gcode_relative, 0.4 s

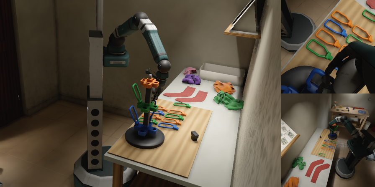R 231 -505 1060, -43 -34 -84, 45 72 -52, 0, tips 18 34 107, 19 53 109, 7 45 63. Base. Camera -153 -1931 1727, 20 90 -39, 98 -18 7

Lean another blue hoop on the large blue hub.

G91 G1 X0.4 Y0.4 Z-7.1
